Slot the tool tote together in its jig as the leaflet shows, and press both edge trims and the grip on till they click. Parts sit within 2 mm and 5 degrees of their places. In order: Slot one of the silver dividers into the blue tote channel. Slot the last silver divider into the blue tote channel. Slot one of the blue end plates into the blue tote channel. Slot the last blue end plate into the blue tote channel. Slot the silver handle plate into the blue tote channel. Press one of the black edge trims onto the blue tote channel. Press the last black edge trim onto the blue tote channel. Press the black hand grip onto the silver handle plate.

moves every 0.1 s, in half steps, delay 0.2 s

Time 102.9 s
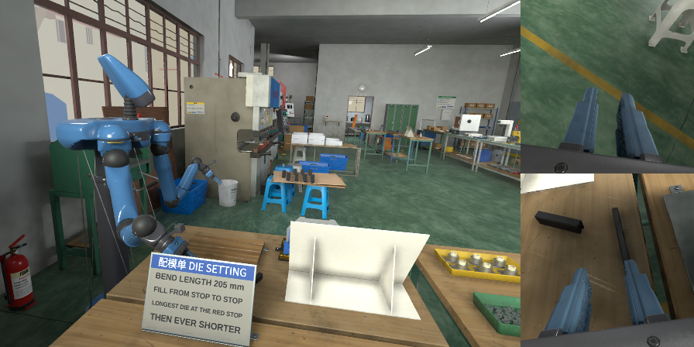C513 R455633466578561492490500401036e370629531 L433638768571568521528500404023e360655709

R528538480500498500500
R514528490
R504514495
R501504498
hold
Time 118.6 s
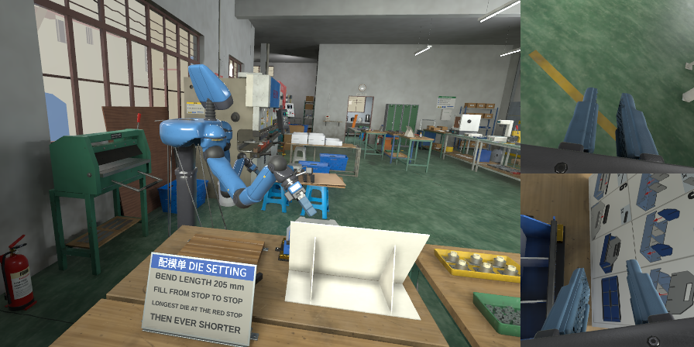C513 R553597511560573468494464407040e484605580 L506638843566568532544500410023e444655773

R461502464479494531500
R459504465479494531500
R460504468481494532500
R459504470483492532500
R459502472484492535500
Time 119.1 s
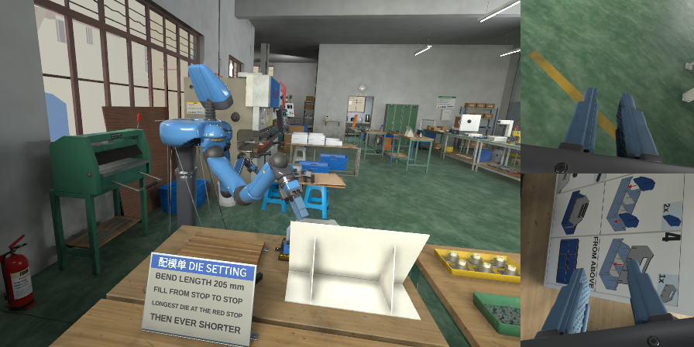C513 R541597499539579452514444418040e484601578 L506638843566568532544500410023e444655773

R457500471486494535500
R456498473487492534500
R455498477489492534500
R455498477491492535500
R456498479493492535500
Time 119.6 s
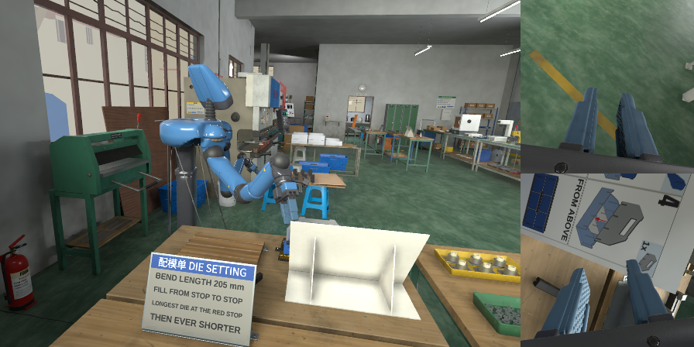C513 R530598491517581443539442428040e485599577 L506638843566568532544500410023e444655773

R456500479492494537500
R456502481494494538500
R455508483496494537500
R455514483496494537500
R457520484498494537500
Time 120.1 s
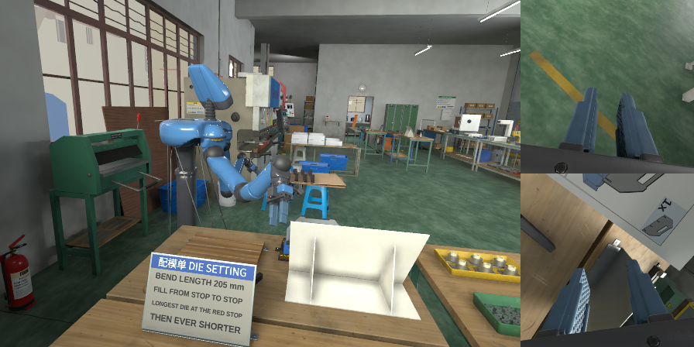C513 R517598485493578438562455436040e485597577 L506638843566568532544500410023e444655773

R458530486501494536500
R460542487501496536500
R462564488503496537500
R466584489503494535500
R472596495502494526500
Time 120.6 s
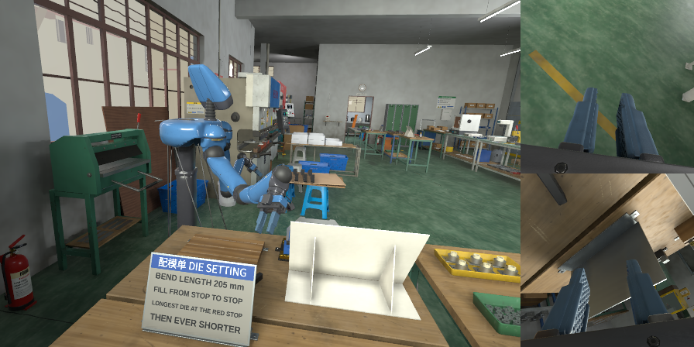C513 R505605481470571437577479440040e484600578 L506638843566568532544500410023e444655773

R479602499501496517500
R486604504501498511500
R491598508502498507500
R495576509
R495552509
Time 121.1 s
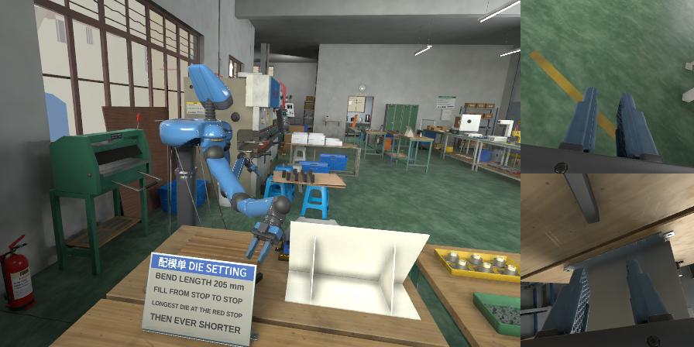C513 R498632480457565437582499443040e481612582 L506638843566568532544500410023e444655773

R496526505
hold
R500498500
hold
R500500500
R499506502
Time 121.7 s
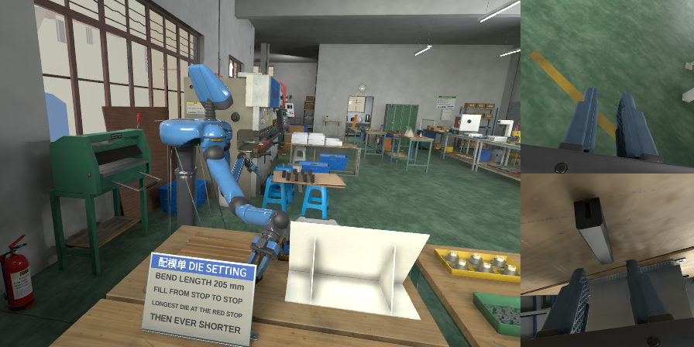C513 R497644481457564437583500444040e479617585 L506638843566568532544500410023e444655773

R501514503
R501524503
R499530502
R499526502
R500516500
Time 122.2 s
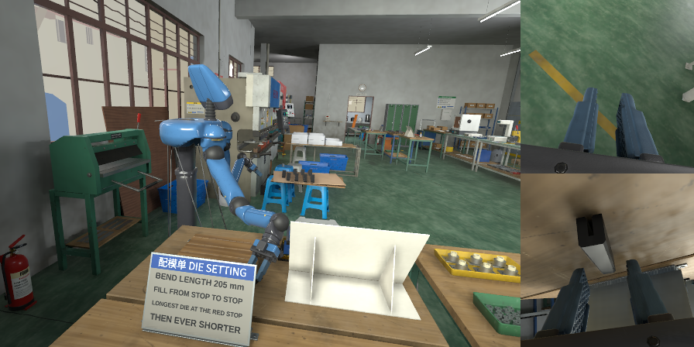C513 R497647482457564437583500444040e479618585 L506638843566568532544500410023e444655773

R500508500
hold
hold
R500498500500500500460
hold
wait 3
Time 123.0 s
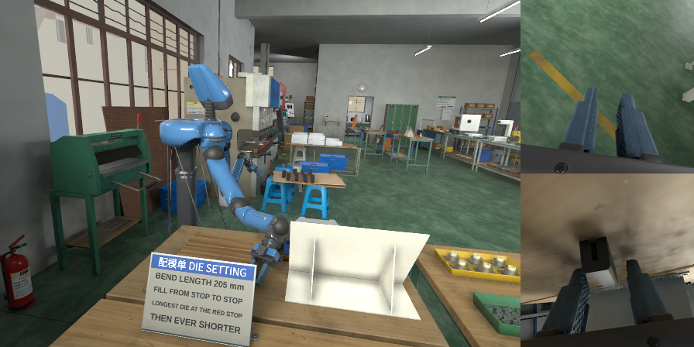C513 R497651482457564437583500444040e479618586 L506638843566568532544500410023e444655773

hold
hold
hold
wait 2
R500482500
R502460501
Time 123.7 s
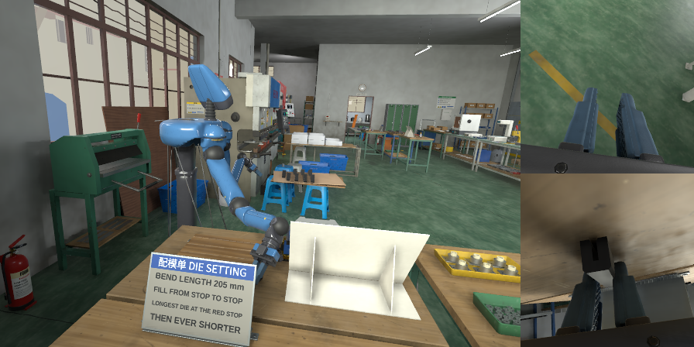C513 R497651482457564437583500444017e479618586 L506638843566568532544500410023e444655773

R505432504500496500500
R510410508500492500500
R518402516500484500500
R529406522500476500500
R537426529500470500500
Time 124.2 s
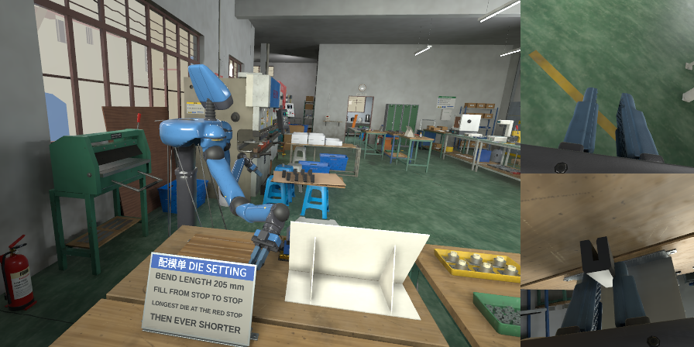C513 R499635483460565435585500448017e479617586 L506638843566568532544500410023e444655773

R543442531500466500500
R546462534499464502500
R546474534500464500500
R544480533500464500500
R544484533500464500500
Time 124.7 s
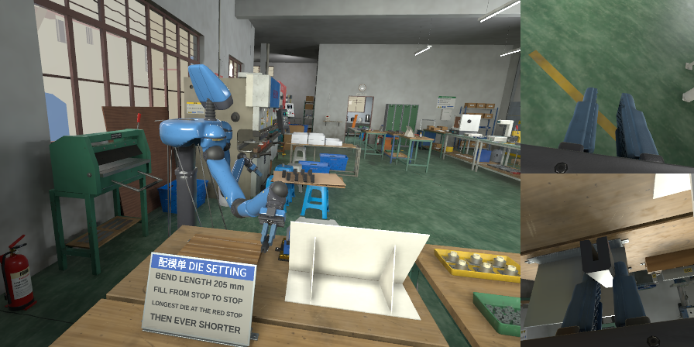C513 R510618492482564426597500477017e481621590 L506638843566568532544500410023e444655773

R545486536500464500500
R545488536500464500500
R545488536500464500500
R544488538502464501500
R544486538502464501500
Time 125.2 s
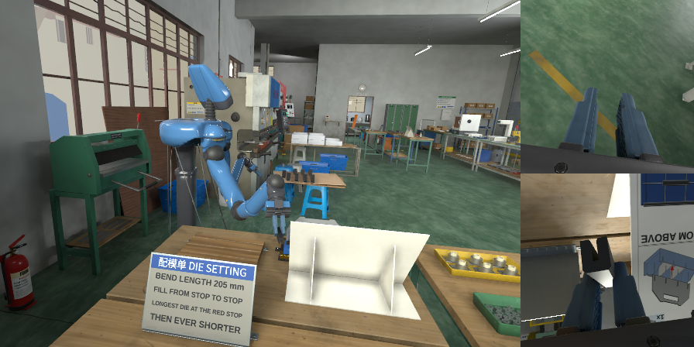C513 R523614501509564424599500511017e480626594 L506638843566568532544500410023e444655773

R546486538501464498500
R546486538501464498500
R544486540500464500500
R542486539500464500500
R544488540500464500500
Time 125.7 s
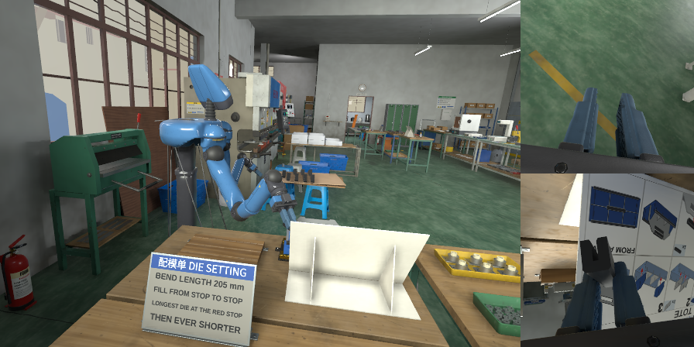C513 R536610512534565432590500545017e480628596 L506638843566568532544500410023e444655773

R544486540500462500500
R543486542500462500500
R541486541501464498500
R541486541501464498500
R541486541500464500500
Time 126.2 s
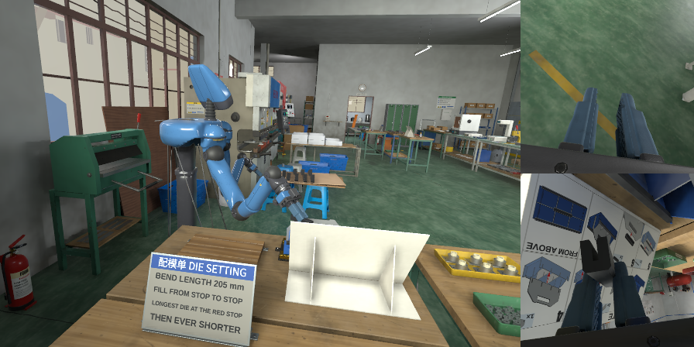C513 R547607522553565446571500570017e481627596 L506638843566568532544500410023e444655773

R543486542500464500500
R543490543501464498500
R541492543501464498500
R539496542500464500500
R536504539500466500500
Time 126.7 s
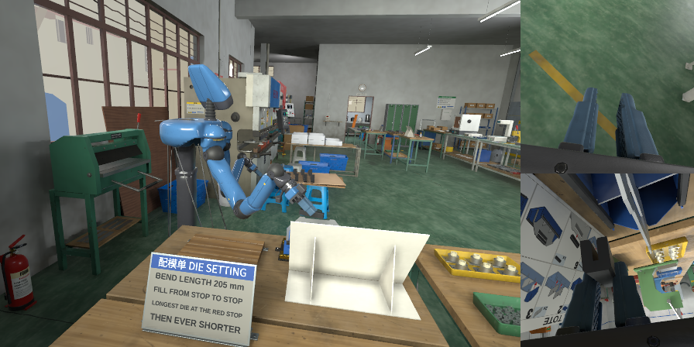C513 R560604535570564470540500592017e483624595 L506638843566568532544500410023e444655773

R526514530500474500500
R515520518500484500500
R508514509
R501504503
hold
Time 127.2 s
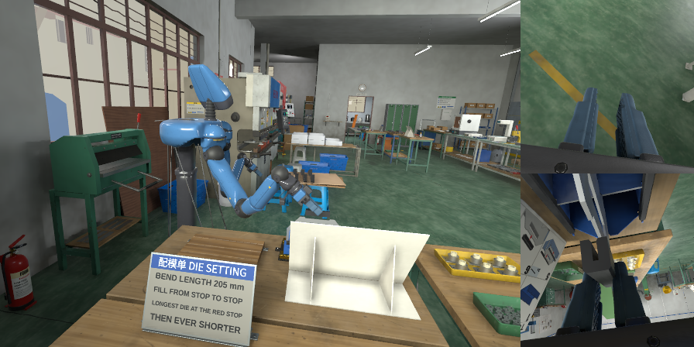C513 R567606543575564487518500598017e485623594 L506638843566568532544500410023e444655773

hold
R499506497
R499512497
R498512499
R497512501
R498510499
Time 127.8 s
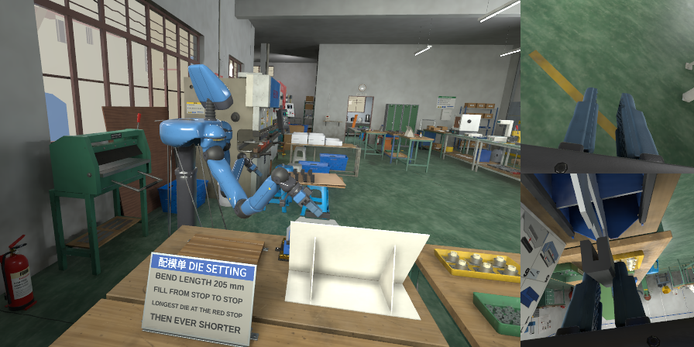C513 R567608543575564487517500599017e484624595 L506638843566568532544500410023e444655773

R500508500
R500510500
R500512500
R500512500
R500512500
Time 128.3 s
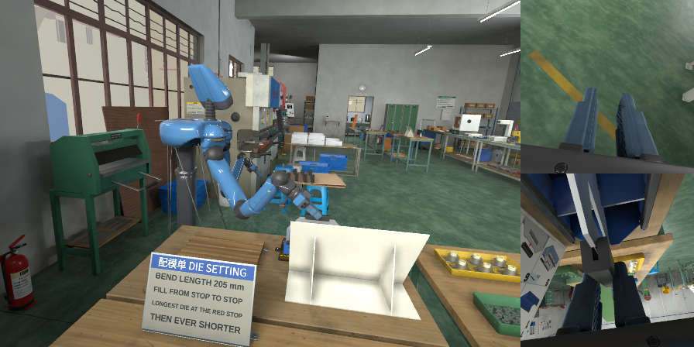C513 R567611543575564487517500599017e483626596 L506638843566568532544500410023e444655773

R500512500
R499510502
hold
hold
hold
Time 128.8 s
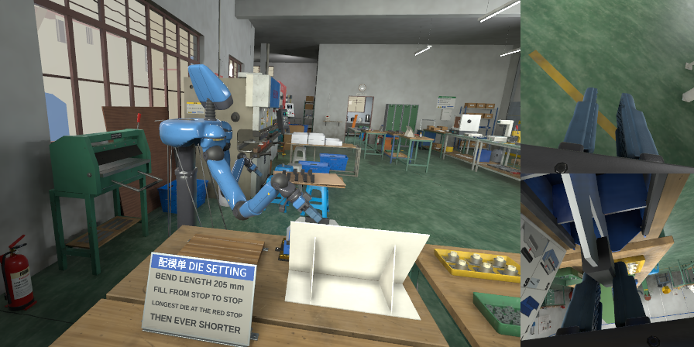C513 R567614543576564487517500599017e482627597 L506638843566568532544500410023e444655773

R501502498502500501521
R500500500500500500500
hold
hold
hold
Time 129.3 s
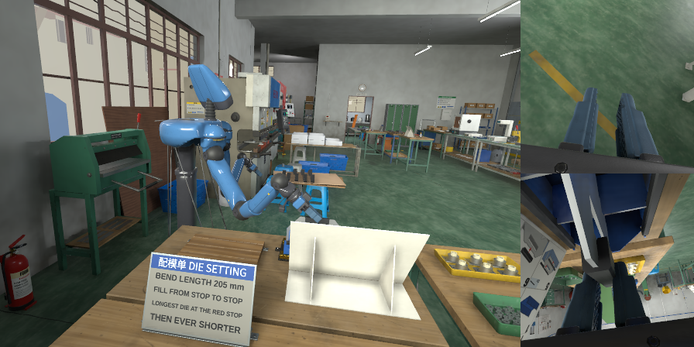C513 R567614543576564487517500599017e482627597 L506638843566568532544500410023e444655773

hold
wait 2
R496482501
R491464501500500500540
R482440503500500500540
R469428505500500500540
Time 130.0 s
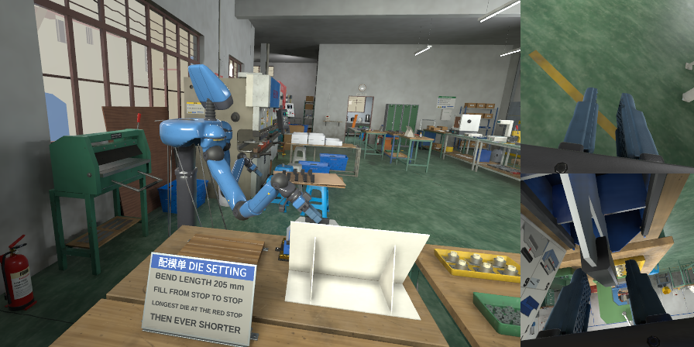C513 R567613543575564487517500599038e482627597 L506638843566568532544500410023e444655773

R447434508500500500540
R431452511500500500540
R440466510500500500528
R460480508
R482492505
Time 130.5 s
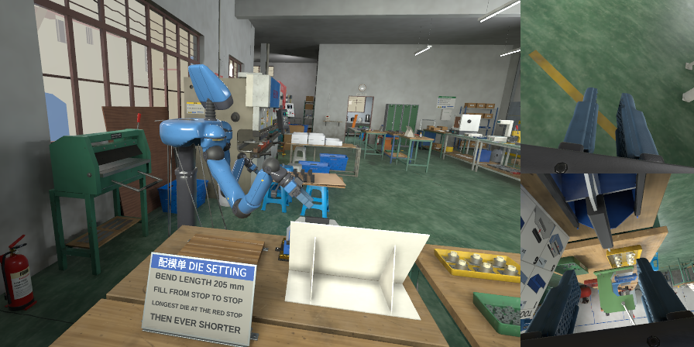C513 R555597545576564486518501598067e481622591 L506638843566568532544500410023e444655773

R496500501
hold
hold
hold
hold
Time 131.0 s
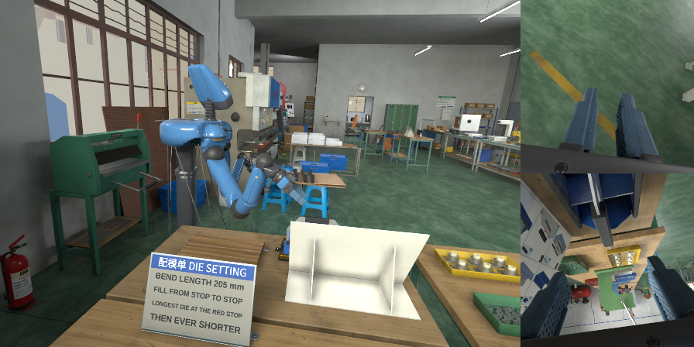C513 R550594546575564486517501598080e480623590 L506638843566568532544500410023e444655773

hold
hold
hold
hold
hold
